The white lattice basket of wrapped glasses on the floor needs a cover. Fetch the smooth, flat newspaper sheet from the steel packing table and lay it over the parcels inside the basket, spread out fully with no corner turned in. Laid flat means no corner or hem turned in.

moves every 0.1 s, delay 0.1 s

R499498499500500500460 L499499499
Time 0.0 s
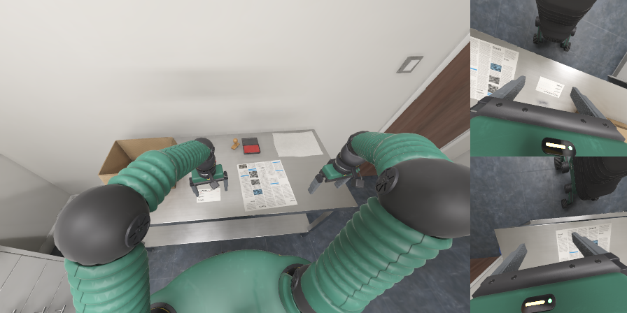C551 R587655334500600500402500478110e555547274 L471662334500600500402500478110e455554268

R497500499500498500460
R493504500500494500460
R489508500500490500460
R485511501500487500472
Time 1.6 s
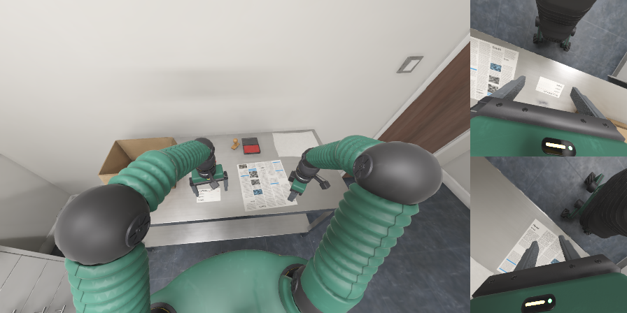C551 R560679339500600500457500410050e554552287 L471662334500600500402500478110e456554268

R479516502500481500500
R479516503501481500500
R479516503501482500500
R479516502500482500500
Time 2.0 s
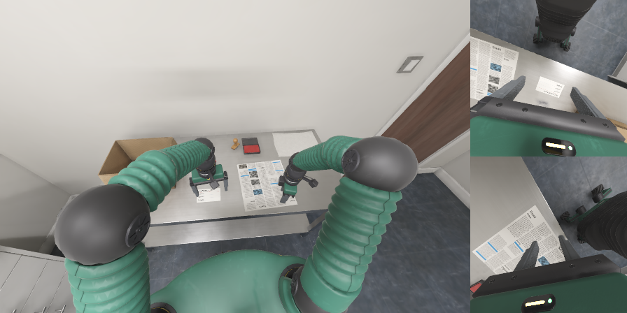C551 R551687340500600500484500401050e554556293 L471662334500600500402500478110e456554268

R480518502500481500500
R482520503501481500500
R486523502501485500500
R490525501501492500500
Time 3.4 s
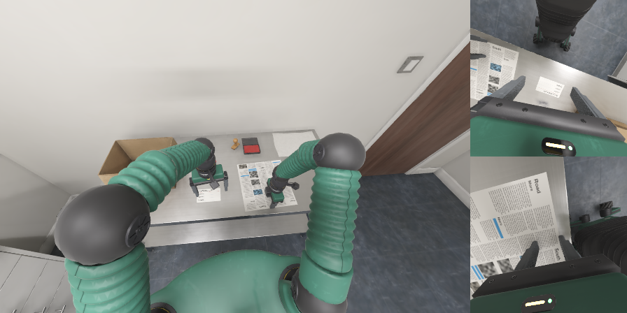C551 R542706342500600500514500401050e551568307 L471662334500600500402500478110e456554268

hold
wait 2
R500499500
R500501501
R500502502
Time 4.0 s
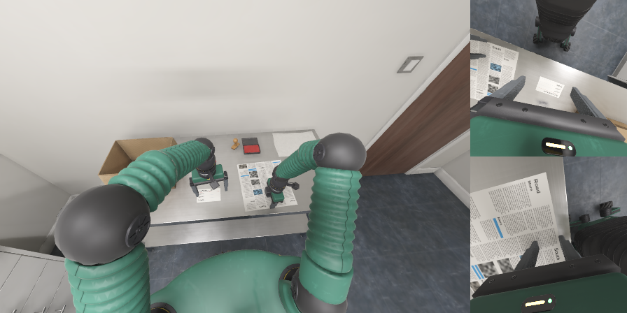C551 R542706342500600500514500401050e551568308 L471662334500600500402500478110e456554268

R500502503
R501503503
R501503503
R500503502
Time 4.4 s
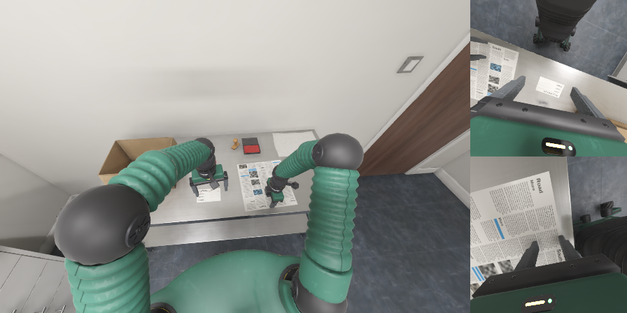C551 R543708343500600500514500401050e551570309 L471662334500600500402500478110e456554268

R499503500
R499504499
R499498499
hold
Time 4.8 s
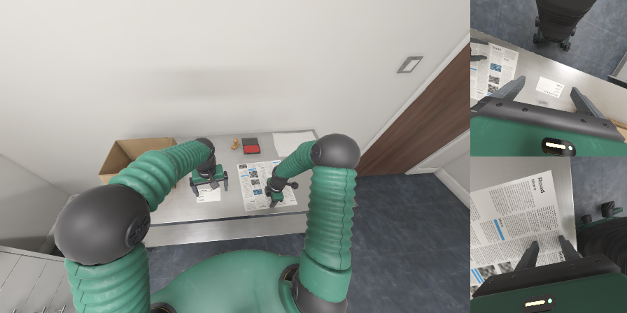C551 R543709344500600500514500401050e551571310 L471662334500600500402500478110e456554269

hold
hold
hold
hold
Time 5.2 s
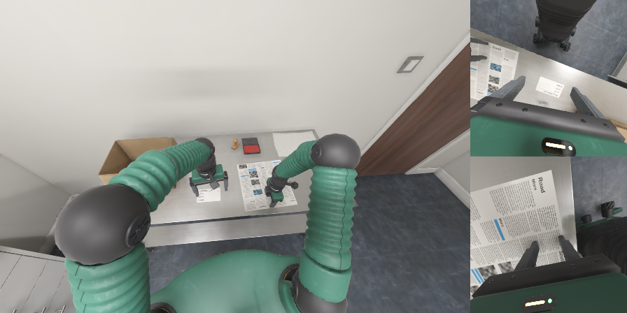C551 R543709344500600500514500401050e551571310 L471662334500600500402500478110e456554268

hold
R500499499
R500500499500500500490
R500501498500500500490
R499501498500500500490
R499501499500500500490
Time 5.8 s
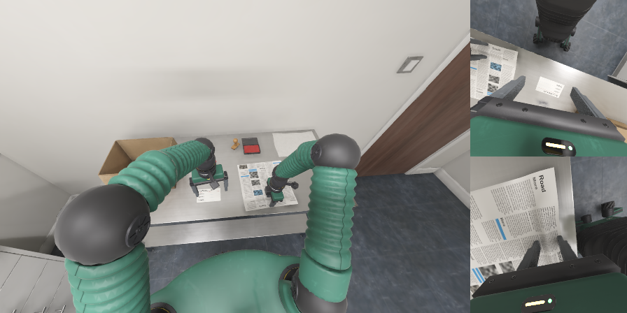C551 R543709344500600500514500401040e551571310 L471662334500600500402500478110e456554269

R499501499500500500490
R500501499500500500490
R500501499500500500490
R500501499500500500490
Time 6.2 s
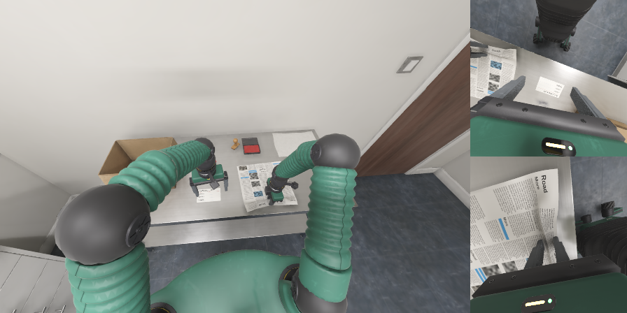C551 R543709344500600500514500401021e551571310 L471662334500600500402500478110e456554269

R499501499500500500490
R499501499500500500494
R500501499500500500494
R500501498
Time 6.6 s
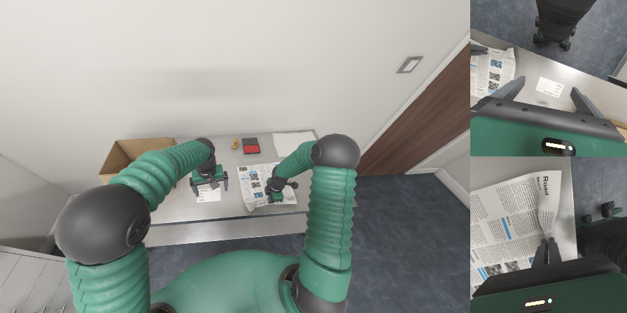C551 R543709344500600500514500401002e551571310 L471662334500600500402500478110e456554269

hold
hold
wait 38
R500490499
R500481498
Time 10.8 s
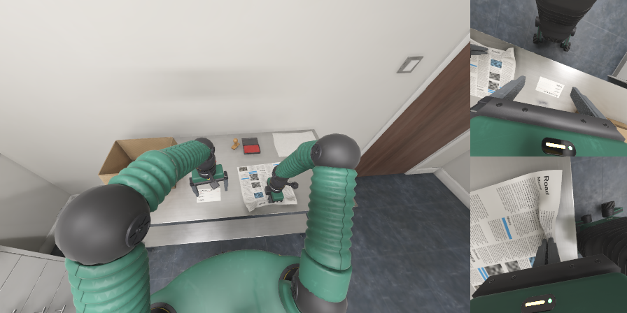C551 R543708344500600500514500401002e552570309 L471662334500600500402500478110e456554268

R499470498
R499462498
R499456499
R499452499
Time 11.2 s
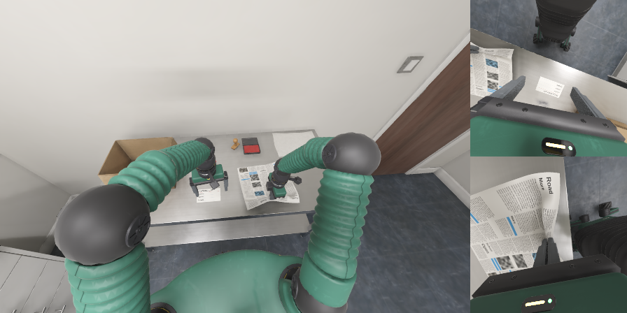C551 R543693344500600500514500401002e553560300 L471662334500600500402500478110e456554268

R500450499500500500500
R500449499
R499449499
R499449499
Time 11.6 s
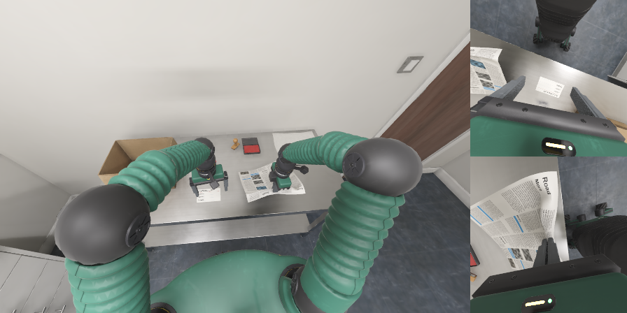C551 R543672344500600501514501401002e552551286 L471662334500600500402500478110e456554268

R499450499
R499451500
R499455499
R500460499
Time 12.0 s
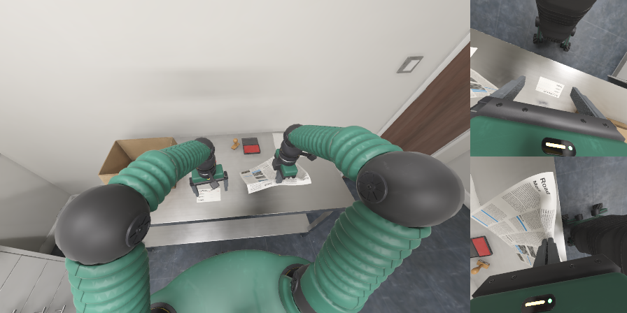C551 R543652344500600501514501401002e549546275 L471662334500600500402500478110e456554268

R499468499
R499477499
R499487499
hold
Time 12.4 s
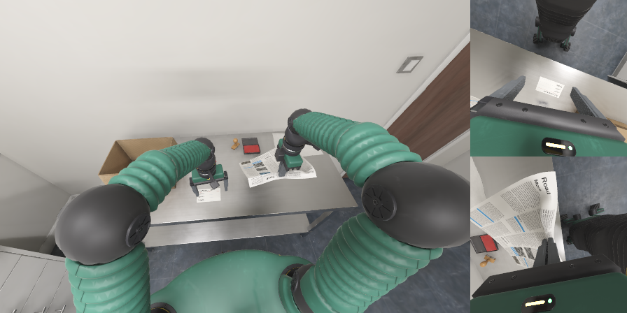C551 R543642344500600501514501401002e547545271 L471662334500600500402500478110e456554269

hold
hold
hold
B497498497
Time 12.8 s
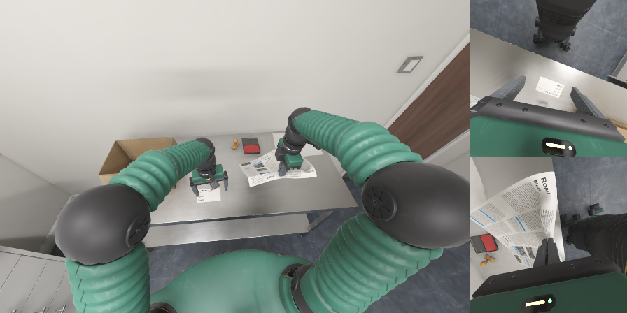C551 R543642344500600500514500401002e547545271 L471662334500600500402500478110e456554268

B493496493
B489493490
B484490485
B479487480
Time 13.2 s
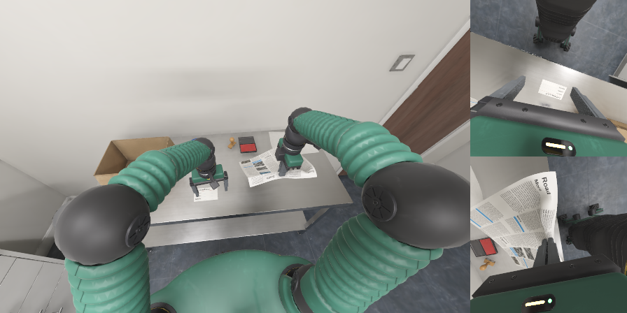C551 R543642344500600500514500401002e549545270 L472662334500600500402500478110e457554268

B475485476
B471483473
B467480469
B462478465
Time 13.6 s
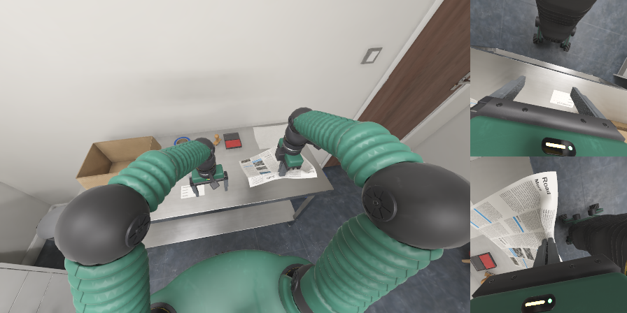C551 R543642344500600500514500401002e548545270 L472662334500600500402500478110e457554268

B459476462
B456474458
B452473455
B449471453
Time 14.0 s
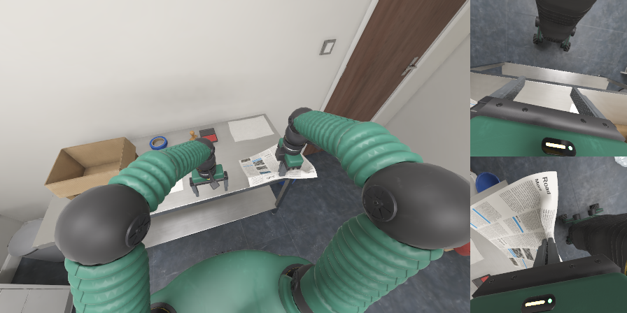C551 R543642344500600500514500401002e547545270 L471662334500600499402500478110e456554268

B446470450
B444468448
B442467446
B440467445
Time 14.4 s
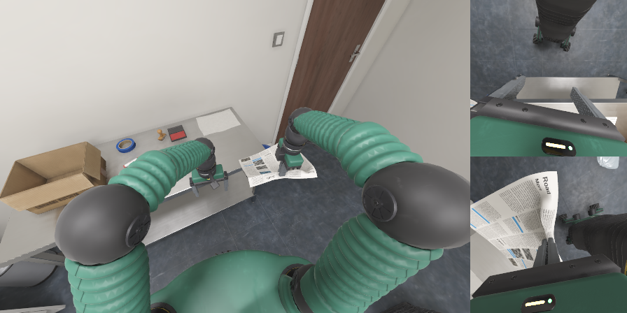C551 R543642344500600500514500401002e547545270 L471662334500600500402500478110e456554268

B439466444
B438465442
B437465441
B437465442
